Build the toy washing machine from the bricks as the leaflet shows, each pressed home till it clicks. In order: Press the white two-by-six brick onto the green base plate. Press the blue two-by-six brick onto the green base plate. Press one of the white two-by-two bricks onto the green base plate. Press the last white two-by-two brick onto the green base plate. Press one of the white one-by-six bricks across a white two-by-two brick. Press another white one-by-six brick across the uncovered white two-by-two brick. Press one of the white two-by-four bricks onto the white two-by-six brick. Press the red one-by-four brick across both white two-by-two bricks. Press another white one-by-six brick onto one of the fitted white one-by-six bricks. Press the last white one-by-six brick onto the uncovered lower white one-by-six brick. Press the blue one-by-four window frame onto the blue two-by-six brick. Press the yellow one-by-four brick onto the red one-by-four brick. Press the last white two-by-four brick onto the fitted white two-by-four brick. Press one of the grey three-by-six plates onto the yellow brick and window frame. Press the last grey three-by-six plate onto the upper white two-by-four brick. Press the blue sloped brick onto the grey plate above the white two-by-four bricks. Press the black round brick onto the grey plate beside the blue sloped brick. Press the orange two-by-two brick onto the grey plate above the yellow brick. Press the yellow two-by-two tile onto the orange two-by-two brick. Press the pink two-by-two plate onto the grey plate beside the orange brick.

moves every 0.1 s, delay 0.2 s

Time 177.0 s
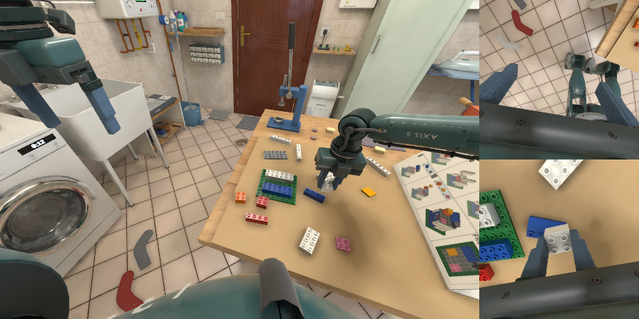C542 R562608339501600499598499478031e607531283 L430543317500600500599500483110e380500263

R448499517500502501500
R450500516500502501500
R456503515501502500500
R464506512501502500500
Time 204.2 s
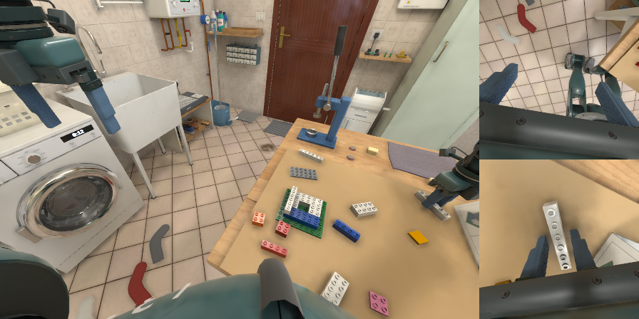C542 R646619329500600500599500512032e625542260 L430543317500600500599500483110e380500263

hold
hold
hold
hold
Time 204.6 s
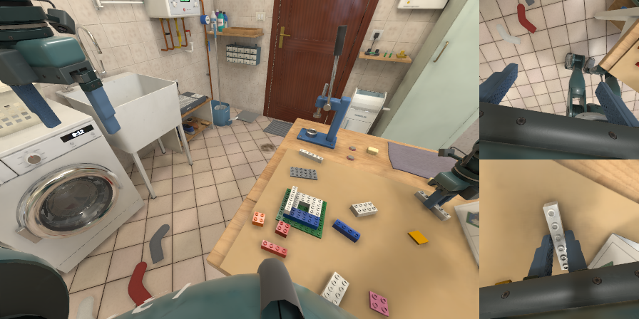C542 R646619329500600499599500512015e625542260 L430543317500600500599500483110e380500263

hold
R499499500
R493491499500502500500
R484483499500504500500
R469481498501506500500
R455485496500508501500
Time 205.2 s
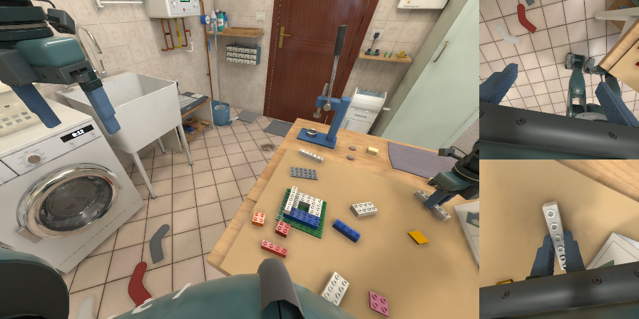C542 R645618329500600499599500511015e625541259 L430543317500600500599500483110e380500263

R448489495500510501500
R447491495500510500500e501489496
R447492495500510500500e499490501
R447494495500509501500
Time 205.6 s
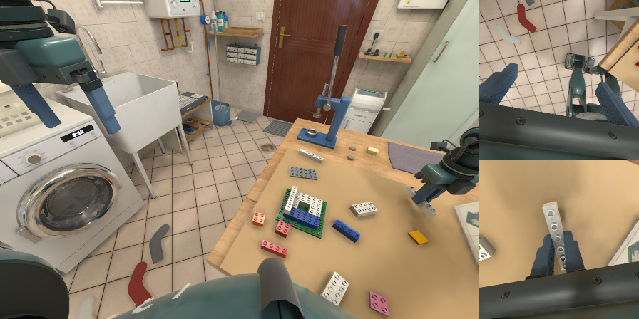C542 R628611327500600500600500499015e628537254 L430543317500600500599500483110e380500263

R447495495500509501500
R446495496500510500500
R446496496500510500500
R446496495500510501500
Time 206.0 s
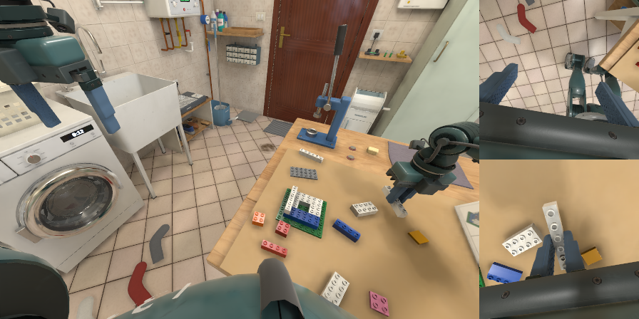C542 R606608325500600500599500486015e627534255 L430542317500600500599500483110e380500263

R447497495500510501500e488493521
R447498495499510500500
R447499495500509500500
R449501495500509501500
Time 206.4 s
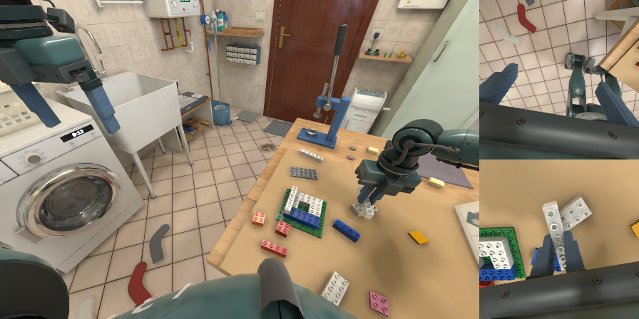C542 R583606323500600500596500472015e623531262 L430542317500600500599500483110e380500263

R455504496500508501500
R463506497500507501500
R475509498500505500500
R486511498500503500500e490501511
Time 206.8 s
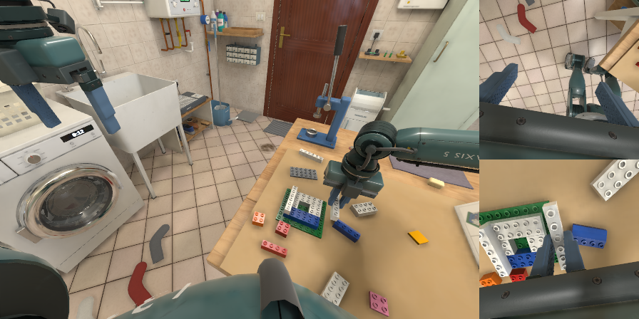C542 R562607321501600500592499460015e616530273 L430543317500600500599500483110e380500263

R495508499
R499502500
hold
hold
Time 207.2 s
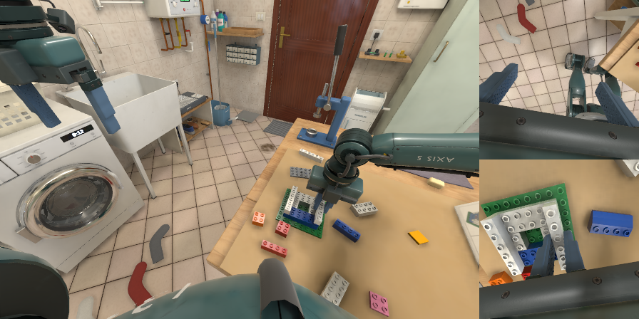C542 R555611320501600500589499455015e612530278 L430542317500600500599500483110e380500263

R500501500
R499502500
R499503500
R500504500
R500507500
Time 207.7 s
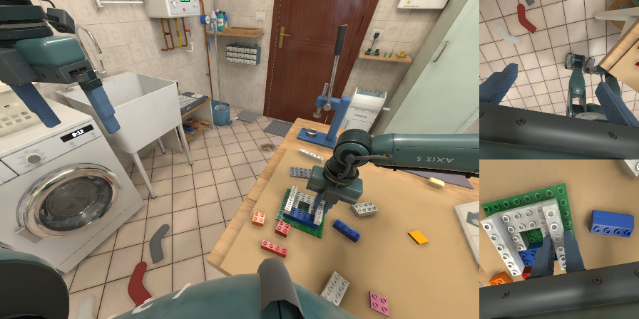C542 R555611320501600500589499455015e612531278 L430542317500600500599500483110e380500263

R500510499
R500510499
R500509499
hold
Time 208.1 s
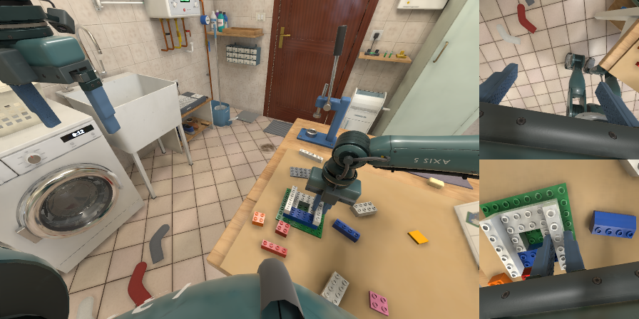C542 R555612320501600500589499455015e612531278 L430542317500600500599500483110e380500263

hold
R500512499
R500515499
R500516499
hold
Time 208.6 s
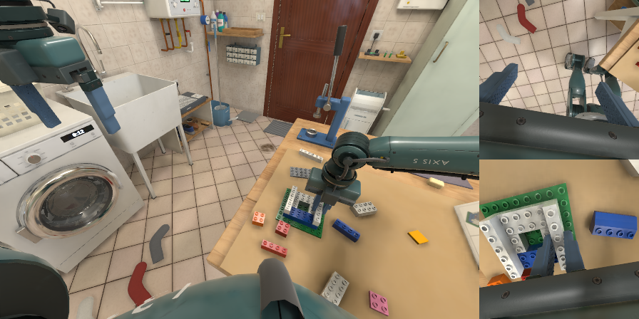C542 R555613320501600500589499455015e612532278 L430542317500600500599500483110e380500263

hold
R500507499
R500501499499500501510
R500499499499500501508
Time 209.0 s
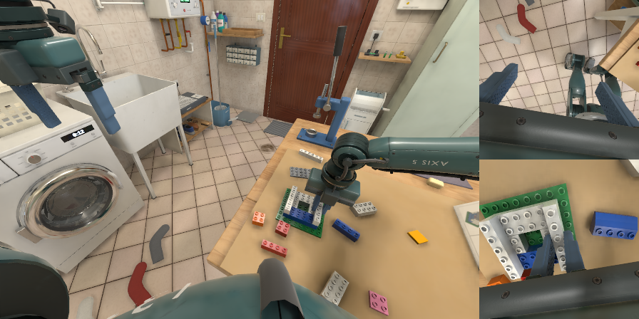C541 R555613321501600501589499455015e612532279 L430543317500600500599500483110e380500263

hold
hold
R500498500
R501488500
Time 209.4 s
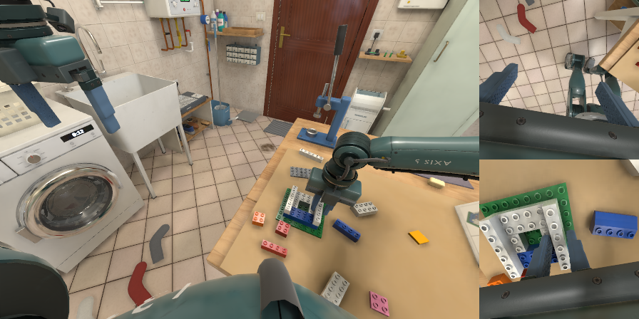C542 R555612320500600500589500455023e612532278 L430542317500600500599500483110e380500263

R502478500500497500525
R505479501500489500500
R510487502500480499500
R516493503500472499500
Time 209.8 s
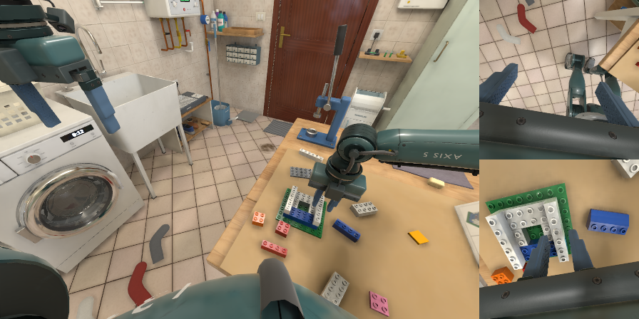C542 R555606320500600500591500458032e613530277 L430542317500600500599500483110e380500263

R520496503500467500500e510499488
R521498503500464500500e509498488
R522500503500463500500
R522502503500463500500
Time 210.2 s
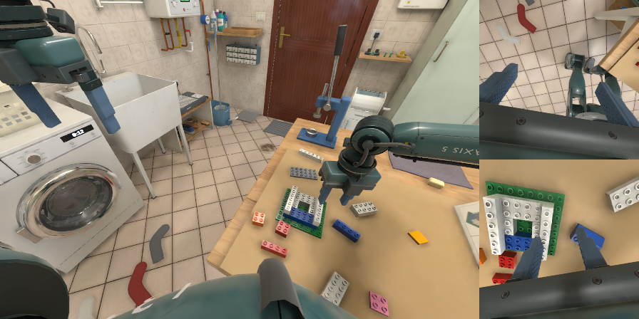C542 R562604321500600500600500499048e616529273 L430543317500600500599500483110e380500263

R522503503500464499500
R522504503500464499500
R522504503500463499500
R522504503500463500500
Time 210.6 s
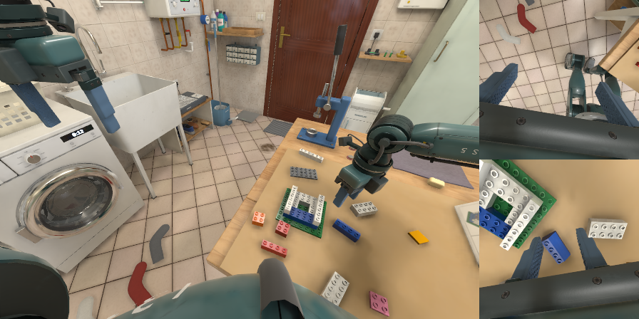C542 R571604322500600500587500550048e620530268 L430542317500600500599500483110e380500263

R522504503500463500500
R522504503500463499500e505501492
R521505503500463499500e504500493
R521505503500464500500
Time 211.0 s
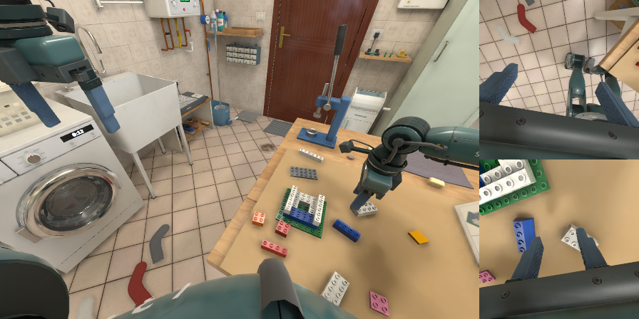C542 R581606324500600500549500587048e623533264 L430542317500600500599500483110e380500263

R520506503500465500500
R517506503500469499500
R513507502500475499500
R507505501500486500500
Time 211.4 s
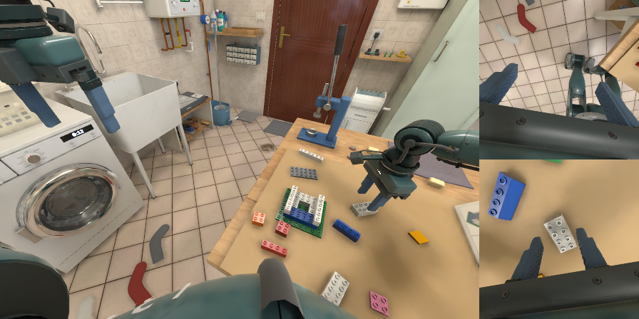C542 R589608325500600500500500600048e624534261 L430542317500600500599500483110e380500263

R503502500500495500500
hold
hold
R499505499
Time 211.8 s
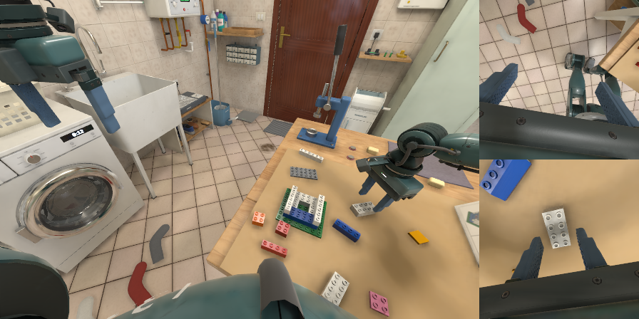C542 R592610325500600500482500598048e625535260 L430542317500600500599500483110e380500263

R499510498
R499514498
R500516500
R500515500
R500512500
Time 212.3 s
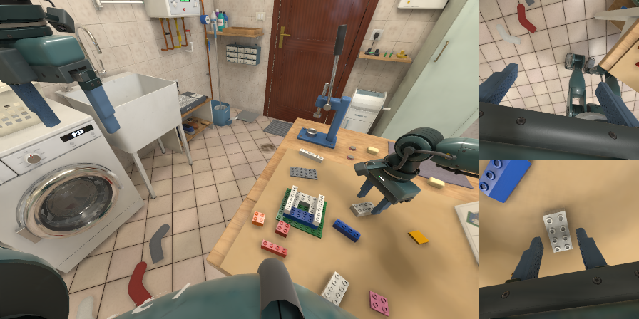C542 R592613325500600500482500598048e625536260 L430542317500600500599500483110e380500263

R500508500
R500505500
hold
hold
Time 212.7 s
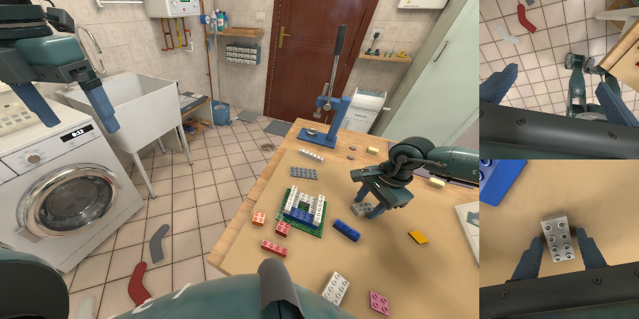C542 R592618325500600500482500598048e624538261 L430542317500600500599500483110e380500263

R500500500500500500460
R500500500500500500460
R500500500500500500460
R500500500500500500462
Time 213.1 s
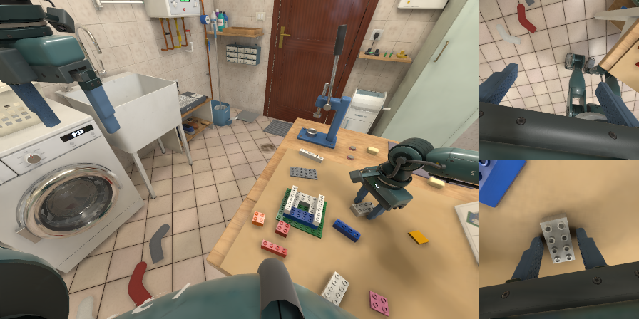C542 R592619325500600500482500598043e624538261 L430542317500600500599500483110e380500263

hold
hold
R499498500
R496490501500502500500
R491481502500505500500e498491503
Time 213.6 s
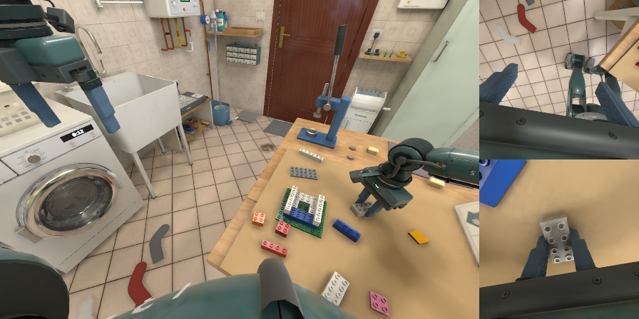C542 R592619325500600500482500598031e624538261 L430542317500600500599500483110e380500263

R480477503500510500500e494487509
R470478505499514500500
R463482506499516500500
R461484507500517500500
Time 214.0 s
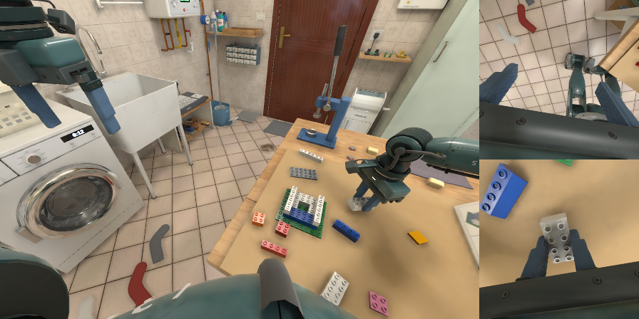C542 R586611326500600500493500600031e623535263 L430543317500600500599500483110e380500263

R460487506500517500500
R460488506500517501500
R459491507500517501500
R460493507500516500500
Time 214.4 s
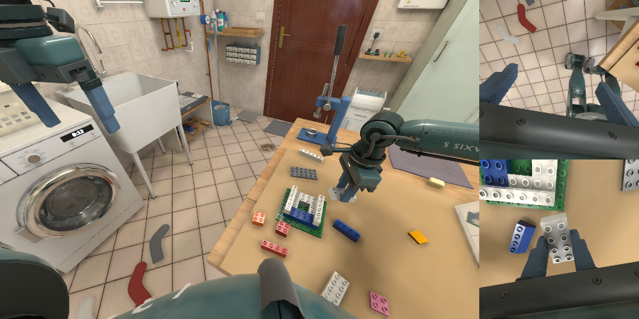C542 R569605328501600499517501599031e617532271 L430542317500600500599500483110e380500263

R464497506500515500500e477493522
R469502505500513500500
R480507503500509501500
R490511501500505501500
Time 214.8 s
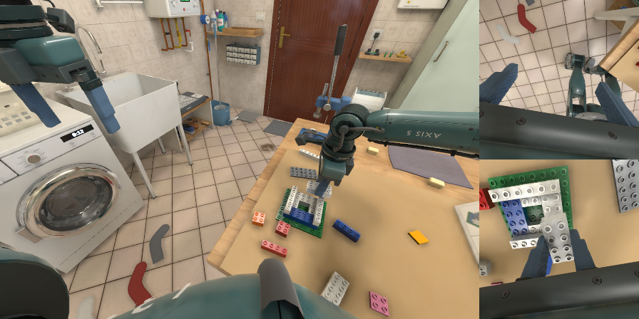C542 R554603331501600499539501592031e608530281 L430542317500600500599500483110e380500263

R497508501
hold
hold
hold
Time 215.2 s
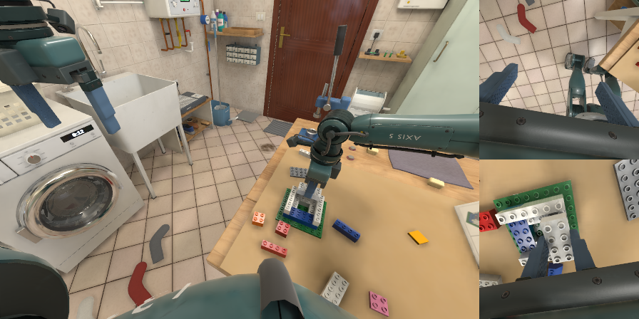C542 R549606332500600499545501589031e605531285 L430543317500600500599500483110e380500263

R500503500
R500506501
R500507501
R500505501
hold
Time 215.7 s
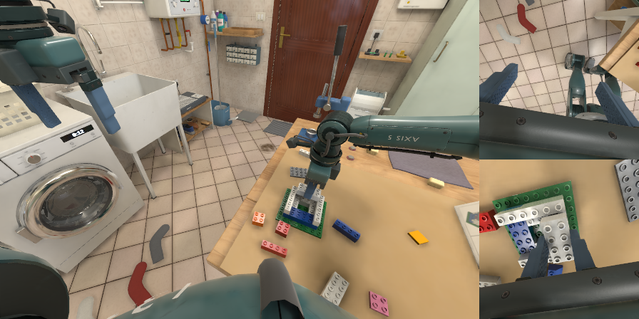C542 R549607332500600499545501589031e604531285 L430543317500600500599500483110e380500263

R500501500
hold
hold
R500504499
R500508499
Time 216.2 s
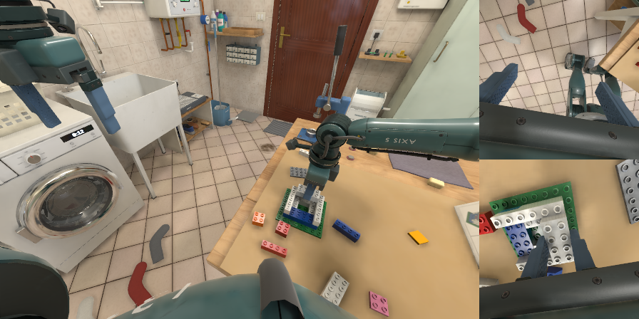C542 R549609332500600499545501589031e604532285 L430543317500600500599500483110e380500263

R500508499
R500505500
R500503500
R500503500
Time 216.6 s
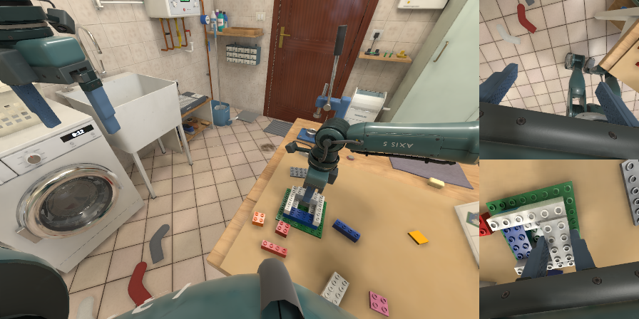C542 R549611332500600499545501589031e604533285 L430543317500600500599500483110e380500263

R500507500
R500511500
R500511500
hold
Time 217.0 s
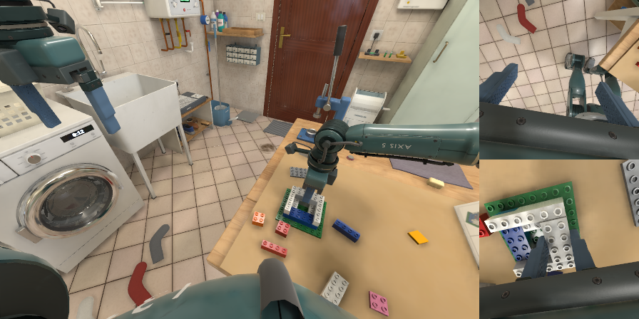C542 R549612332500600499545501589031e604534286 L430543317500600500599500483110e380500263

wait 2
R500512500
R500514500
R500508500
R500501500499500501510
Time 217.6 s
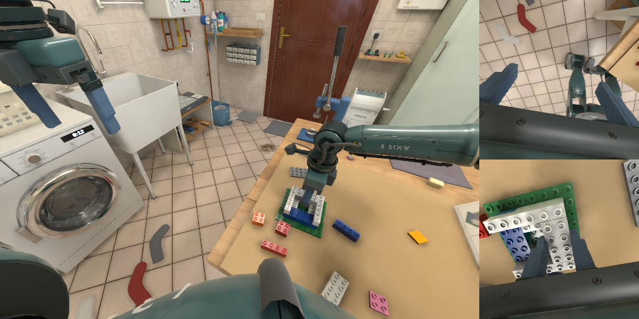C541 R549613332500600499545500589031e604534286 L430543317500600500599500483110e380500263

R500499500499500501508
hold
hold
R500498500
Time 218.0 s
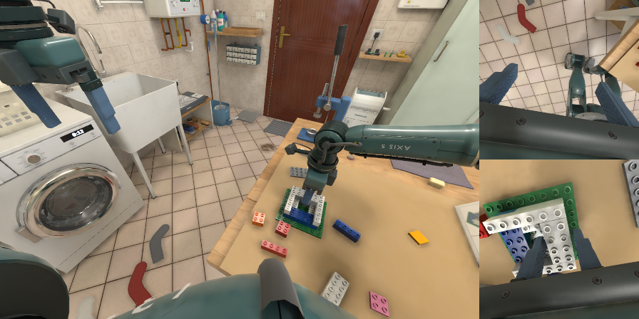C542 R549613332500600499545501589039e604534285 L430543317500600500599500483110e380500262

R500489500
R497479497500500500493
R487477486501499500500
R477483473
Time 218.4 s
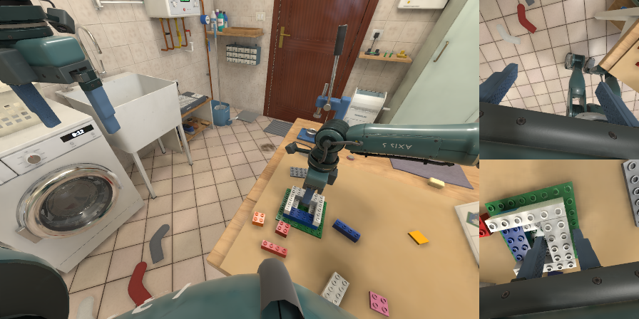C542 R549611331499600498545502589039e604533285 L430542317500600500599500483110e380500262

R471492465500498500500e495489502
R468500463500497500500
R468505462
R468508462500498500500
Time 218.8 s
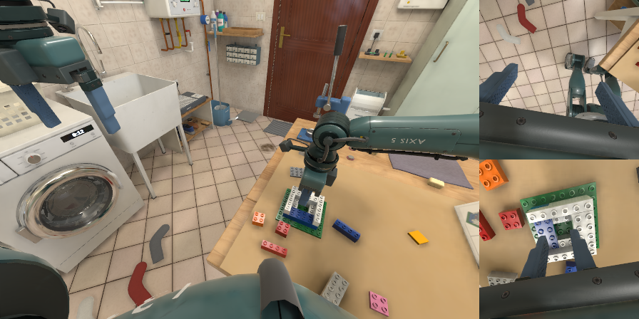C542 R541604322500600499543501590032e604529285 L430543317500600500599500483110e380500263

R468508463500497500500
R469509464
R474509470500498500500e478501513
R481509478
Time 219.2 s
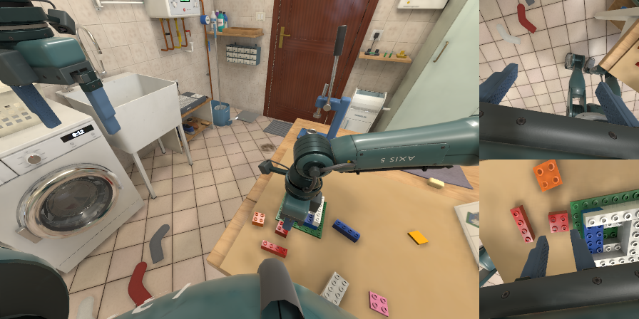C542 R528606306500600500540500592032e598528289 L430543317500600500599500483110e380500263

R490506488
R497503496
hold
hold
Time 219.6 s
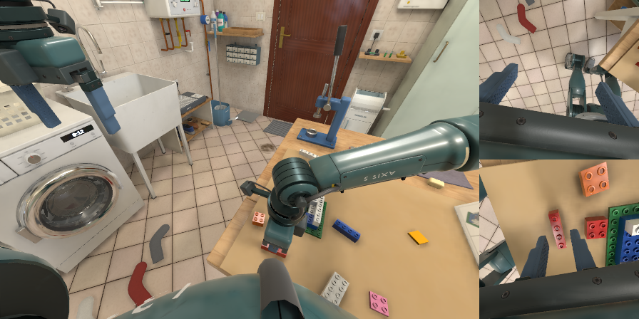C542 R520610296500600500538500592032e591529293 L430543317500600500599500483110e380500263

R502505499
R503510498
R502514499
R500515500
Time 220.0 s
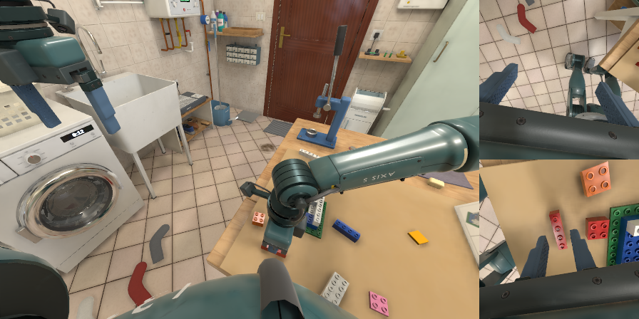C542 R520611296500600500538500592032e591530293 L430543317500600500599500483110e380500263

R500514500
R500512500
R500508500
R500505500
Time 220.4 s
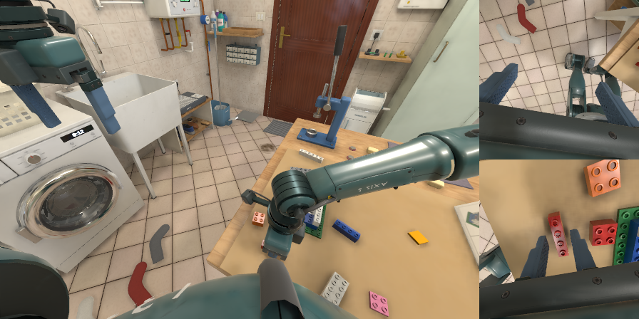C542 R520616296500600500538500592032e590533294 L430543317500600500599500483110e380500263

hold
hold
R500500500500500500469
hold
